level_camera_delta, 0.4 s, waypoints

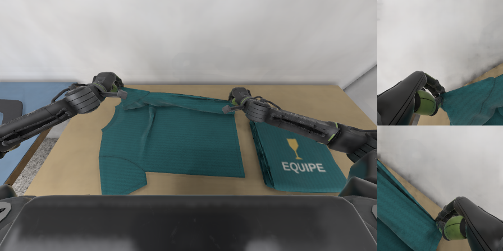R 219 479 453, -1 91 41, -5 -41 91, 0, tips 15 51 120, 19 59 126, 3 57 126, -12 51 122, -28 53 109. L -311 391 447, -5 88 48, 8 48 -87, 0, tips 13 -49 121, 25 -54 125, 4 -57 126, -12 -50 122, -27 -53 110. Base. Head 0 57. Camera 547, 0 84 54, 100 0 0

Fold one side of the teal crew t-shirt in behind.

R500498508500500500500t505525485i500476489m502488494r500500500l500499500 L494490530501499501500t507473484i496517491m500511495r500499500l500500500 B500500500 E500500
